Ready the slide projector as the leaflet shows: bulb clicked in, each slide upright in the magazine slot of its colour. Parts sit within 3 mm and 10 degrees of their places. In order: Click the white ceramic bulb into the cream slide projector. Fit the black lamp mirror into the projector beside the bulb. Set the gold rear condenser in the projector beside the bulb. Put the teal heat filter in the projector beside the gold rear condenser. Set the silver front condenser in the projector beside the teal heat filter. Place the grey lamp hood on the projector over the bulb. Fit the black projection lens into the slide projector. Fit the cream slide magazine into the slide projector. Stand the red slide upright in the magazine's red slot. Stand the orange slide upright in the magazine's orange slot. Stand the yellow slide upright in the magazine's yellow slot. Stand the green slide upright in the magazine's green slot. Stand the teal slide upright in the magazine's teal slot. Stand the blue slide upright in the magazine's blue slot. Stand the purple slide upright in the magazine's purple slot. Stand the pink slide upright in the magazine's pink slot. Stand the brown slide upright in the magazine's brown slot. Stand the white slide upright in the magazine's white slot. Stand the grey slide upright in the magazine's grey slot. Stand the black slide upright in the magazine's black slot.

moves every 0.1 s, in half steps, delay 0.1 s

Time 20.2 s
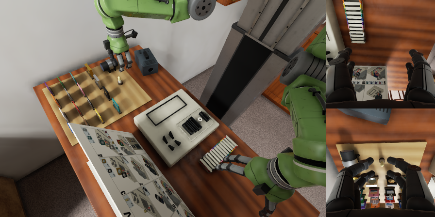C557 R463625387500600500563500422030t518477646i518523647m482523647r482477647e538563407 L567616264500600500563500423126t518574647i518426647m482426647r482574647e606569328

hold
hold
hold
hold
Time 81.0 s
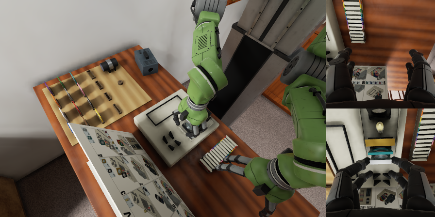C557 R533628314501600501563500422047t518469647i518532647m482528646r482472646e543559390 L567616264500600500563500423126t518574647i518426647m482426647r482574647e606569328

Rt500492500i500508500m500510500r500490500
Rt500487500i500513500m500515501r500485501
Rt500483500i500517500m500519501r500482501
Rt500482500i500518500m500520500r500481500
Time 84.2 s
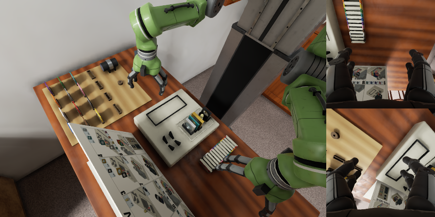C557 R493620355501600500598499479101t518441647i518559646m482558647r482441647e547562410 L566616264500600500563500423126t518574647i518426647m482426647r482574647e606569328

R442510591501464502500
R443510594501462502500
R447510595501462502500
R451510596501464502500
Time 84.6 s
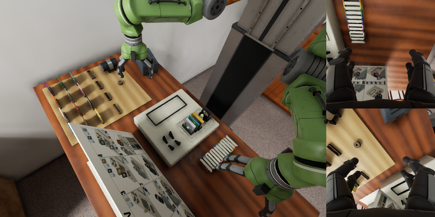C557 R479623378501600500599499510101t518441647i518559646m482558647r482441647e548564410 L566616264500600500563500423126t518574647i518426647m482426647r482574647e606569328

R456510591501466502500
R463508581501470502500
R470506566501476502500
R478504552502482501500
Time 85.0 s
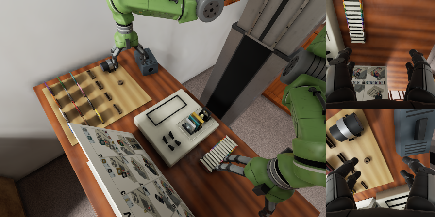C557 R471624394500600499595500531101t518441647i518559646m482558647r482441647e546566409 L566616264500600500563500423126t518574647i518426647m482426647r482574647e606569328

R485502535502488501500
R491502522501492502500
R498502514
R500500508502498501500
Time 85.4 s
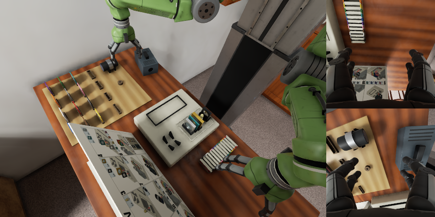C557 R467625402500600499591500541101t518441647i518559646m482558647r482441647e544566409 L566616264500600500563500423126t518574647i518426647m482426647r482574647e606569328

hold
R499498502
hold
hold
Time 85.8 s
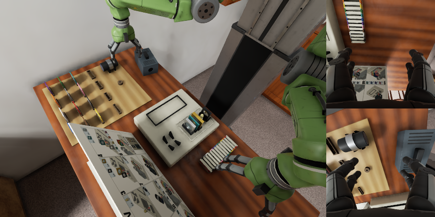C557 R467625403500600500591500542101t518441647i518559646m482558647r482441647e543566409 L566616264500600500563500423126t518574647i518426647m482426647r482574647e606569328

hold
hold
hold
R502498499
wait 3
B496498500
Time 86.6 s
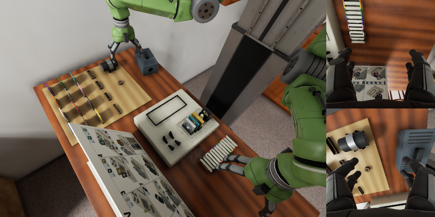C557 R467625403500600500591500542101t518441647i518559646m482558647r482441647e543566409 L566616264500600500563500423126t518574647i518426647m482426647r482574647e606569328

B486491500
B472483501
B462478501
B459476501
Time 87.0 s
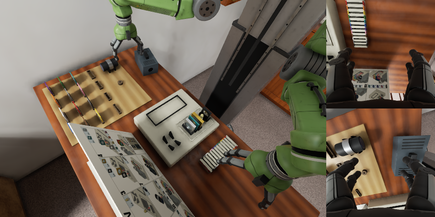C557 R469625410500600501591499542101t518441647i518559646m482558647r482441647e546566415 L569617271500600501564501423126t518574647i518426647m482426647r482574647e608569335

R505500510 B463478500
B474484500
B489493500
hold
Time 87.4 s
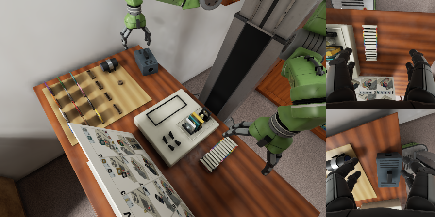C557 R477625429499600499591501542101t518441647i518559646m482558647r482441647e552566432 L576614290500600499564499423126t518574647i518426647m482426647r482574647e615569352

hold
hold
hold
hold
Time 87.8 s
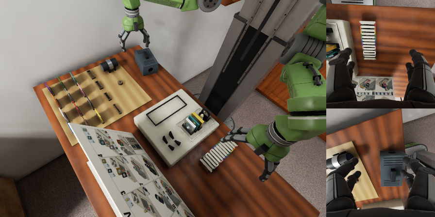C557 R475626425500600501591499542101t518441647i518559646m482558647r482441647e552566432 L575617286500600501564500423126t518574647i518426647m482426647r482574647e614569352

hold
hold
hold
hold
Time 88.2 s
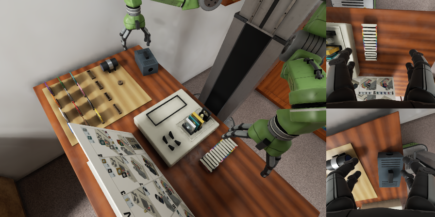C557 R476625427500600500591500542101t518441647i518559646m482558647r482441647e552566432 L575616288500600500564500423126t518574647i518426647m482426647r482574647e615569352

R496500493
R495498490
R495498490
R496498493
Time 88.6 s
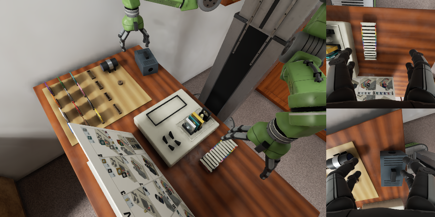C557 R474625425500600500591500542101t518441647i518559646m482558647r482441647e551566432 L575616287500600500564500423126t518574647i518426647m482426647r482574647e615569352

R497498495
hold
hold
hold
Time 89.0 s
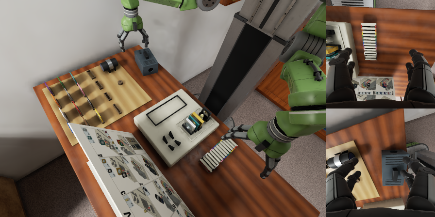C557 R473625424500600500591500542101t518441647i518559646m482558647r482441647e550566432 L575616287500600500564500423126t518574647i518426647m482426647r482574647e615569352

hold
hold
hold
hold
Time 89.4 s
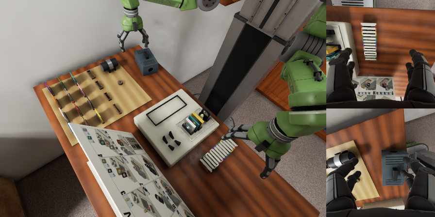C557 R474625424500600500591500542101t518441647i518559646m482558647r482441647e550566432 L575616288500600500564500423126t518574647i518426647m482426647r482574647e615569352

R501500502
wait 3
B497504500
B492514499
R504496499500498500500 B485527499
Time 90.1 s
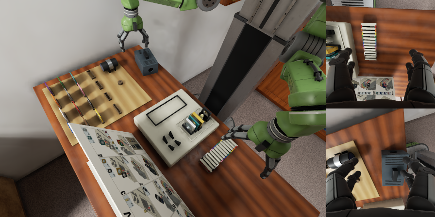C557 R474626424500600500591500542101t518441647i518559646m482558647r482441647e551566432 L576616287500600500564500423126t518574647i518426647m482426647r482574647e615569352

B482534499
B483531499
B490520499
hold
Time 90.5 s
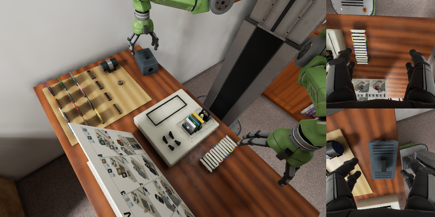C557 R488625419500600500591500542101t518441647i518559646m482558647r482441647e564566427 L590616282500600500563500423126t518574647i518426647m482426647r482574647e628569346

hold
hold
hold
hold
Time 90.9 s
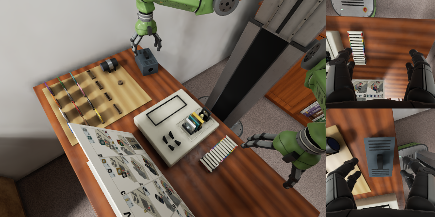C557 R488626418501600500591500542101t518441647i518559646m482558647r482441647e565566426 L589616282500600500563500423126t518574647i518426647m482426647r482574647e630568345

R514492496
hold
hold
hold
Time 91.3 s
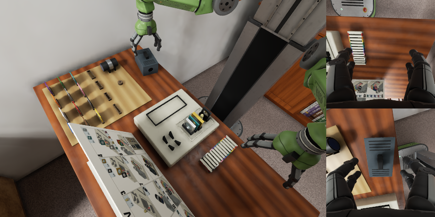C557 R490625418500600500591500542101t518441647i518559646m482558647r482441647e566566426 L591616281500600500563500423126t518574647i518426647m482426647r482574647e630569345

hold
R499508502
R504516499
R507528498
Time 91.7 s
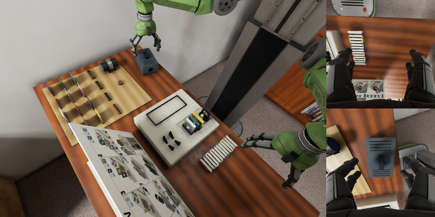C557 R489626418500600500591500542101t518441647i518559646m482558647r482441647e566566426 L590616281500600500563500423126t518574647i518426647m482426647r482574647e630569345

R505538497500500500500
R502542499
R502540501
R500530500
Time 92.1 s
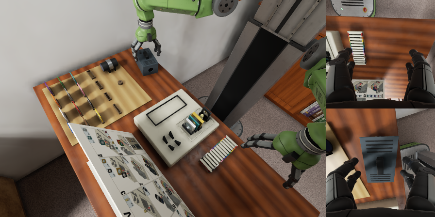C557 R490634417501600500591499542101t518441647i518559646m482558647r482441647e565568426 L590616281500600500563500423126t518574647i518426647m482426647r482574647e630569345

R502520501
hold
R502502501
R502500501
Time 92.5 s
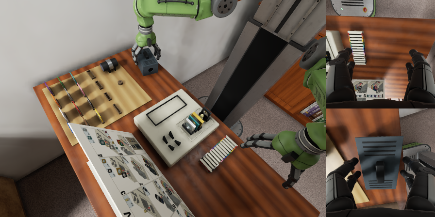C557 R489639417501600500591499542101t518441647i518559646m482558647r482441647e565568426 L590616281500600500563500423126t518574647i518426647m482426647r482574647e630569345

hold
hold
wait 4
R502498499
hold
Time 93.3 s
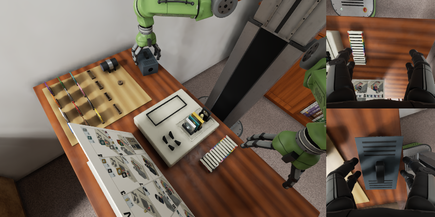C557 R489639417501600500591499542101t518441647i518559646m482558647r482441647e565568426 L590616281500600500563500423126t518574647i518426647m482426647r482574647e630569345

hold
hold
Rt500506500i500494500m500496499r500506500
Rt500512500i500488500m500490499r500511500
Ri500488500m500489500r500512500
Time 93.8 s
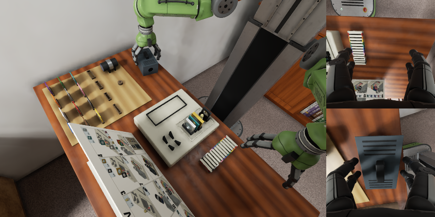C557 R490639417501600500591499542099t518442647i518558646m482558647r482442647e565568426 L590616281500600500563500423126t518574647i518426647m482426647r482574647e630569345

Rt500508500i500494500m500495500r500505500
Rt500493500i500499500
Rt500502501i500486500m500487500r500513500
Rt500512500i500472497m500473497r500527497
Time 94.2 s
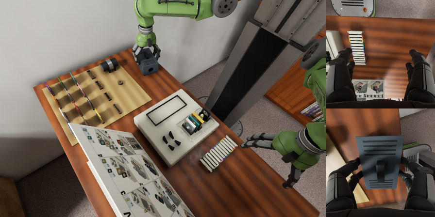C557 R490639417501600500591499542084t518449647i518549646m482549647r482451647e565568426 L590616281500600500563500423126t518574647i518426647m482426647r482574647e630569345

Rt500523498i500463493m500463493r500537493
Rt500520498i500466494m500467494r500537494
Rt500517498i500470495m500471495r500533495
R502494501t500514500i500474497m500475497r500529497
R502488501t500511500i500478498m500478498r500525498
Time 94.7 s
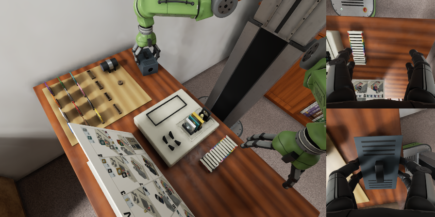C557 R490639417501600500591499542078t518451647i518545646m482545646r482451646e565568426 L590616281500600500563500423126t518574647i518426647m482426647r482574647e630569345

R503476497498502499500t500509500i500481498m500481498r500522498
R508462488500504500500t500508500i500483499m500483499r500520499
R521456473500512500500t500507500m500484499r500519499
R533456451499522502500i500484499m500485499
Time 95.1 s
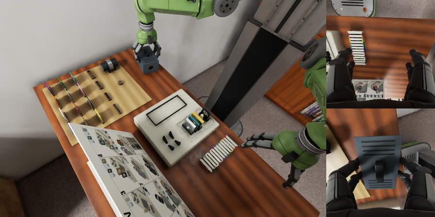C557 R491633415500600500592500540079t518450647i518545647m482546647r482451646e566568426 L590616281500600500563500423126t518574647i518426647m482426647r482574647e630569345

R543462431500528500500
R551464419500532500500
R553466413500534500500
R555470412500536500500
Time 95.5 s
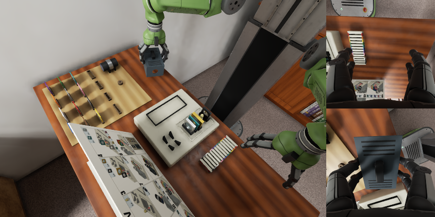C557 R500625400499600501598501519079t518450647i518545647m482546647r482451646e572565427 L590616281500600500563500423126t518574647i518426647m482426647r482574647e630569345

R555472414500536500500
R555472414500536500500
R555470412500536500500
R555472412500536500500
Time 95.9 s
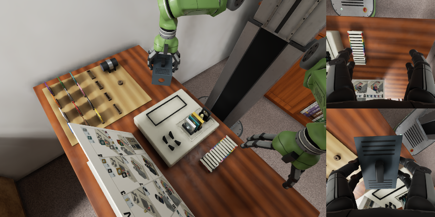C557 R512619381498600502600502492079t518450647i518545647m482546647r482451646e573562428 L590616281500600500563500423126t518574647i518426647m482426647r482574647e630569345

R556472410498536499500
R556472410498536499500
R555472412500536500500
R555474412500536500500
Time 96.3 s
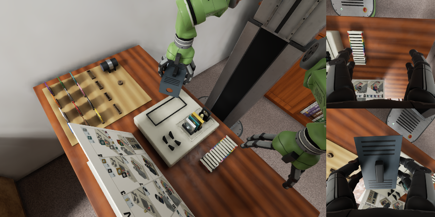C557 R523613361497600503594504466079t518450647i518545647m482546647r482451646e569559424 L590616281500600500563500423126t518574647i518426647m482426647r482574647e630569345

R556474410501536498500
R556474410501536498500
R556476410500536500500e487480431
R556478410500536500500e490482428
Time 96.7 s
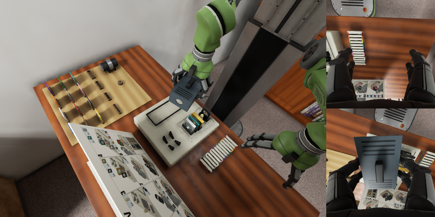C557 R537607340498600506579505439079t518450647i518545647m482546647r482451646e564553408 L590616281500600500563500423126t518574647i518426647m482426647r482574647e630569345

R551486419501534498500
R541494431500530500500
R531512453498520499500
R515534477498510499500
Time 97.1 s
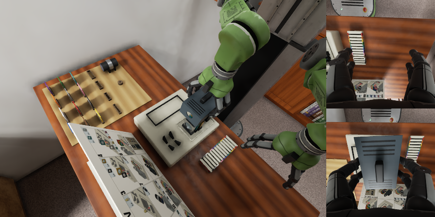C557 R545606325499600507565506424079t518450647i518545647m482546647r482451646e563550397 L590616281500600500563500423126t518574647i518426647m482426647r482574647e630569345

R506544493
R502542501
R499534504
R499522504
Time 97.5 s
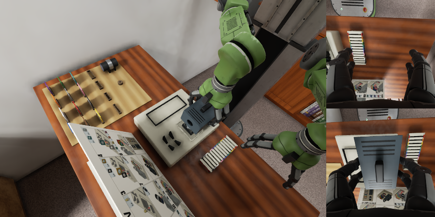C557 R547615323500600507563506423079t518450647i518545647m482546647r482451646e563552394 L590616281500600500563500423126t518574647i518426647m482426647r482574647e630569345

R499512502
hold
R501500502
hold
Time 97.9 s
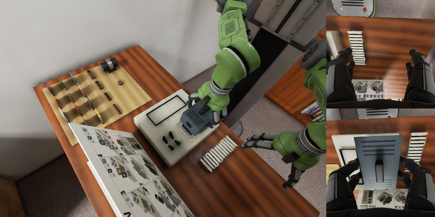C557 R547618323500600507563505423079t518450647i518545647m482546647r482451646e563553395 L590616281500600500563500423126t518574647i518426647m482426647r482574647e630569345

hold
R499498502
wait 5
R499498504
hold
hold
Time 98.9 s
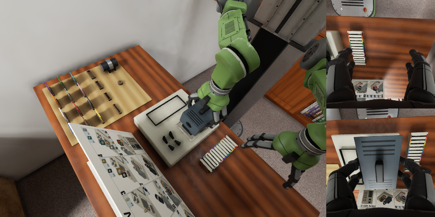C557 R546618323500600506563505423079t518450647i518545647m482546647r482451646e563553395 L590616281500600500563500423126t518574647i518426647m482426647r482574647e630569345

hold
R499508504500502500500
R497518503
R495522503
R497520503498502499500
